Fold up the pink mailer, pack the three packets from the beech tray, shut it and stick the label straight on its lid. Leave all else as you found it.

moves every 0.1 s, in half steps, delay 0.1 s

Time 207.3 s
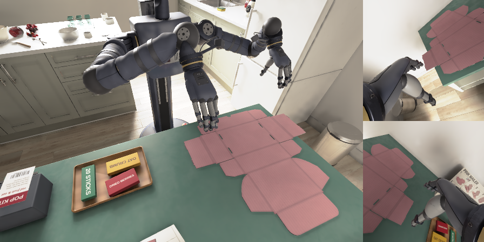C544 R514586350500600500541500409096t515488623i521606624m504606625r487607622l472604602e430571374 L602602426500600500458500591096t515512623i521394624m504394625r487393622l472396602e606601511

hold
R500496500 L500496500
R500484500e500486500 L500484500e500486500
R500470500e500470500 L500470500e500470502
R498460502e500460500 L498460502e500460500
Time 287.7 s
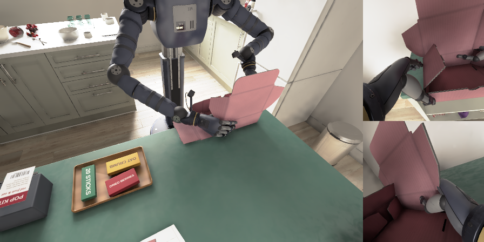C544 R549624378591531527536470412000t520552617i522564627m505558626r488552622l472554609e430590416 L575620415472586458444521580096t515510623i521396624m504393625r488393622l472396602e622584520

hold
hold
hold
hold
Li506513503
Rt493517489r500499500
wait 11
L491506487506510502500
L495496484504512500500
L491492481500510498500
L483490483498510498500t499497500
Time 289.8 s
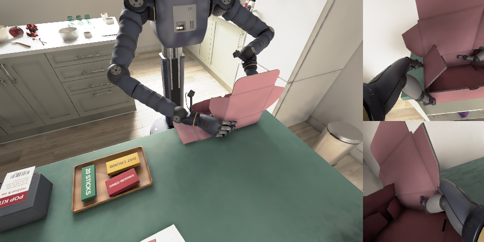C544 R549624378591531527537470412000t520552617i522564627m505558626r488553622l472554609e430590416 L576619414472586458445521581096t516511623i521400625m504393625r488393622l472396602e623583520

Rt494517489i498477491m500493497r500500501 L477492486i507508502
L475496488t499495501
Rt499512494i498474490m500490495r500496498 L479506492500508502500t499496501
Rr500498498 L484514495504508504500i509509502
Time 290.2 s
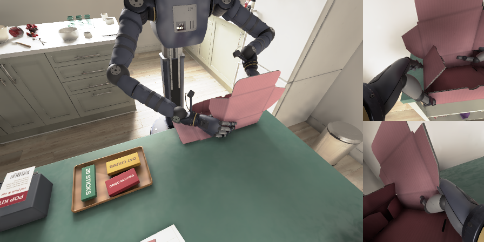C544 R549624377591531527536470412000t520552617i521564627m504558626r487553623l472554609e430590416 L575618412473587459446522581096t515512622i518402626m504393625r488393622l472396602e622584518

L484518497506508506500
Rr501498499 L482524497506508504500i509509502
Rr501495498 L482526495i509509502
hold
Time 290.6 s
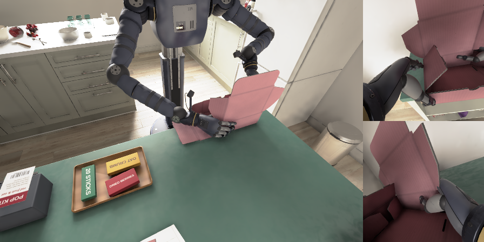C544 R548624378591531527536470412000t521552617i521564627m504558625r487552622l472554609e430590416 L575619413471586459445520581096t515511622i520401626m504393625r488393622l472396602e622584519

L483522491508508505500i508509502
hold
Rr501497499
L481520490508510503500
hold
hold
Li507509502
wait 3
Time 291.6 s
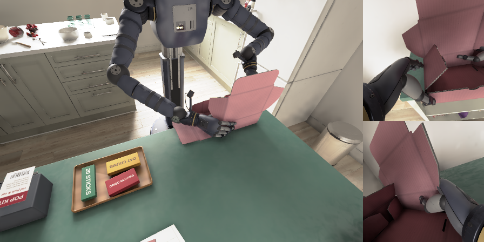C544 R548624378591531526536469412000t521552617i521564627m504558625r488552622l472554609e430590416 L575619413471586458445521581096t515511623i521400626m504393625r488393622l472396602e622584519

Li506509502
hold
hold
L483520491
Le501496486
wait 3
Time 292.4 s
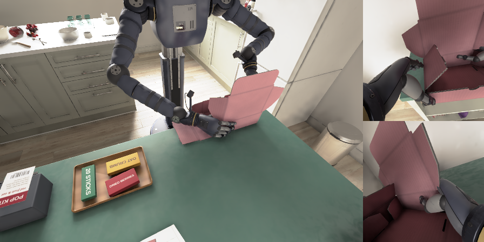C544 R548624377592531526536469412000t521552617i521564627m504558625r488552622l472554609e430590417 L575620413471586458445521581096t515511623i521400626m504393625r488393622l472396602e623583519

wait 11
Li506509502
hold
hold
hold
hold
hold
hold
hold
hold
Li505509502
Rt498513492r500498499
hold
hold
hold
hold
hold
hold
hold
hold
L494510494500510498500t500497500
L502500496492510493500i506510502
L496492498483506485500
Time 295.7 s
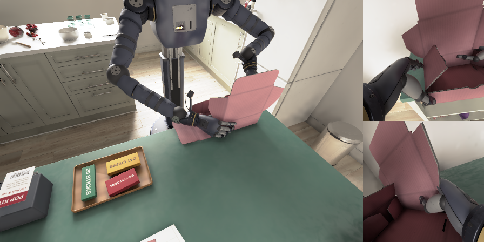C544 R548624377592531526536469412000t521552617i521563627m504558625r487552622l472554609e430591417 L576620413472586457447524581096t517511622i521401626m504393625r488393622l472396602e623583520

L486488501478500478500t498497501
L478490498481500482500t498497501i503507501
R508514505 L476494494489500489500i502504501
L481500492498498496500t501496501i501502501
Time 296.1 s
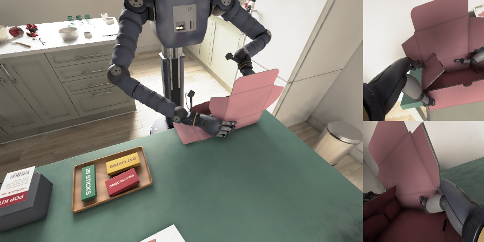C544 R549624378591530527536470412000t521551617i521563627m504557625r487552622l472554609e430591417 L573617412483582445451541577096t513512622i526408627m504393625r488393622l472396602e620587522

L483506489508500503500t502496501i499500500
L493510487519502510500i498498499
L501514488527502516500t503498501i498496499
L503520490527502516500i498497499
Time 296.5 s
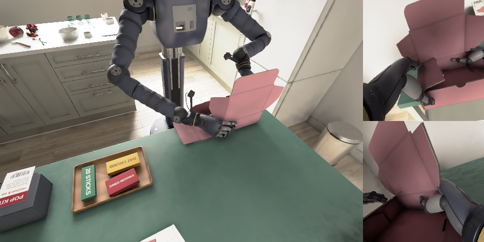C544 R549624378591530527536470412000t521551617i521563627m504557625r487552622l472554609e430590416 L570617411480586453451533581095t513510623i525407627m504393625r488393622l472396602e619589517

L502524496523500514500t503498501i498499500e508484481
L502528500517500509500i497500500e505492488
Lt501500500i497500500m498505502
Lt499502500i496499500m498505503
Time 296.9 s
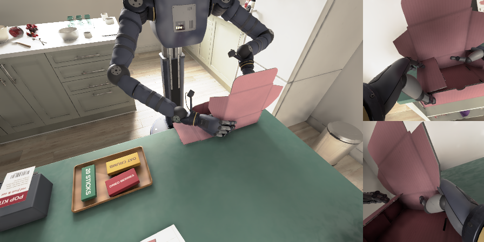C544 R549624379591530527536469412000t521551617i521563627m504558625r487553622l472554609e430591416 L570617411474588461449522583096t516509623i524404627m506391623r488393622l472396602e621585514

Li496499500m497505504
Lt499502500i496498500m497505504
Li497498499
Li498498499m496504503
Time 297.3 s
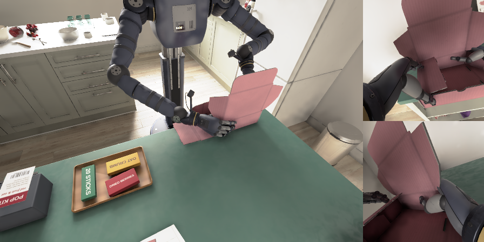C544 R549624379591530527536469412000t521551617i521563627m504558625r487553622l472554609e430591416 L571617411475588460449523583096t515512623i519402626m506393624r488393622l472396602e621586514

Li500497499m496504503
hold
Li502495499m496504503
Rt497513494i499478492r500497498 Li502495499
Rt499507497i500489497m500496498r500498499 Lm496504503
Rt500500499i499500500m500501500r500501500 Lm496504503
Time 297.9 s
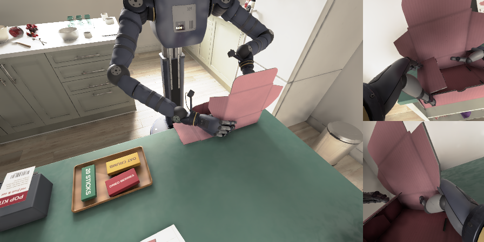C544 R549624379591530527536469412000t521551617i521563627m504558625r487553622l472554609e430591416 L570617411475588460449524583096t515512623i520395625m505393625r488393622l472396602e621586514

Rt500498500i499501500m500501500r500502500l500502500
Rt499497500i499502499m500502499r500503500l500504500 Lm496504502
Rt499496500i500503499m500503499r500503500l500505500
Rt498486504i500507499m500509500r500509499l500511500 Lm495505502
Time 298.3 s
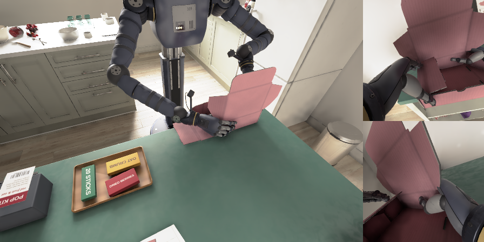C544 R549625379591531528537470412000t521549618i521566627m504561626r487556622l472556609e430590416 L570617411475588460449524583096t515512623i521395624m505393626r488393622l472396602e621586514

Rt496470506i500513499m500516500r501520499l500521500
Rt495458504i500518499m500517500r501524500l500522501
Rt495455499i500518499m500520500r501525500l500524499
Rt496462495m500515500r500516500l501515498
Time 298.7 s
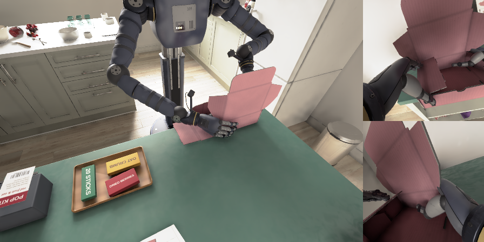C544 R549625379591531528538470412043t517520624i521579626m504576625r488575622l472577610e430590416 L570617411475588460449524583096t515512623i521395624m504393626r488393622l472396602e621586514

Rt500475495i500505500
Rl501502499 Lm496505502
R497508492t500497499
R481504488t498502501 Lm496505501
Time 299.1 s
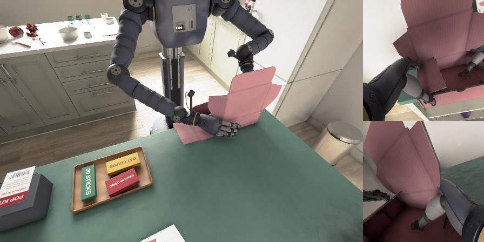C544 R549625379591531528538471412094t515481619i521591625m504591625r488591622l473589609e430590416 L570617411475588460449524583096t515512623i521395624m504393626r488393622l472396602e621586514

R465502485502500502500t498506502l499503499 L502532496513500507500
R453498482502500506500t499509502 Lm495507502
R444494478503496512500t501513503 Lm495508503
R434494471506492521500t501515503
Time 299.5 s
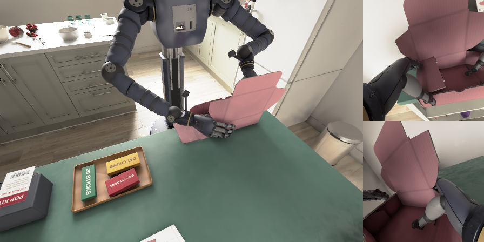C544 R542625378590533529539472412089t513487621i521591625m504591625r488591622l473591609e424587415 L571617411475588460450523583096t515512623i521395624m505391624r488393622l472396602e621586514

R426492466506492527500t501512503 Lm495509503
R424492468503492532500 Lm494510503
R424492470501492534500 Lm494510503
R430490472499492534500 Lm494511503
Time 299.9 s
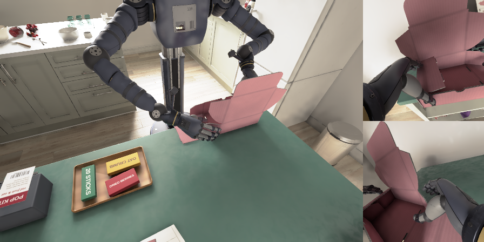C544 R525623372580549535548483414074t515502624i521591625m504591625r488591622l473592608e416566409 L570617411475588460450523583096t515512623i521395624m505391624r488393622l472396602e621586514

R438490475497492534500
R442490477495494536500 Lm495512503
R459492485496498528500
R485498491 Lm495512503
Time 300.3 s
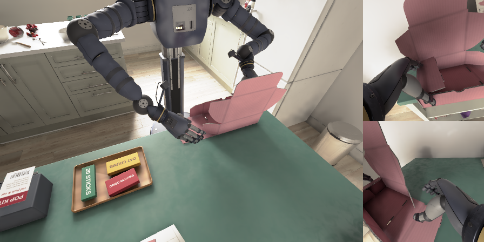C544 R509621368563568537555494416073t515503625i521591625m504591625r488591622l473592608e414544406 L570617411475588460450523583096t515512623i521395624m504392625r488393622l472396602e621586514

hold
Lm495513503
hold
Lm495513503
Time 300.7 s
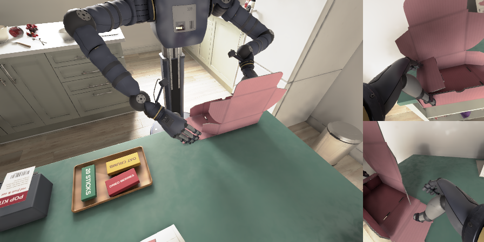C544 R506620367560572536555496416073t515503625i521591625m504591625r488591622l473592608e414540406 L571617411475588460450523583096t515512623i521395624m504392625r488393622l472396602e621586514

Lm495514503
R506504494
hold
R506504494
Lm495515503
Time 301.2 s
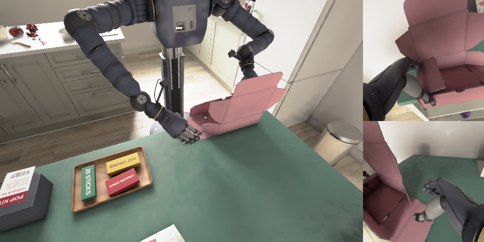C544 R507620367560572536555496417073t515503625i521591625m504591625r488591622l473592608e415540406 L571617411475588460450523583096t515512623i521395624m504392625r488393622l472396602e621586514

hold
R502502498t500501500i500499500m500498500r500499500l499500500
R493490517499502508500t500503500i500498500m500499500l499500500
R480472547496504520500t501500500i500499500r500500499l500501500
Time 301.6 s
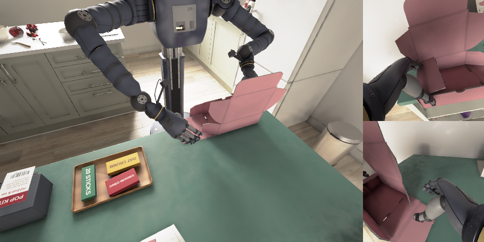C544 R507620367560572536555496417072t515503625i521590625m504591625r488591622l472591609e415540406 L571617411475588460450523583096t515512623i521395624m504393625r488393622l472396602e621586514

R484464573494506522500t500504500i500497500m500499500r500499500 Lm495515504
R497466586493506517500t500501500i500499500 L500532502
R524478578495506514500t500500499i500501500
R553488562497506510500t500499500i500501500
